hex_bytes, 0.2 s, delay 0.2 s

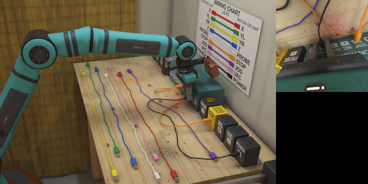R 216 695 1247, 15 99 4, -26 0 96, 24. Camera 1587, 0 48 88, 100 0 0

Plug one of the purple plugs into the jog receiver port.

87163F7248597E5A1CC8D
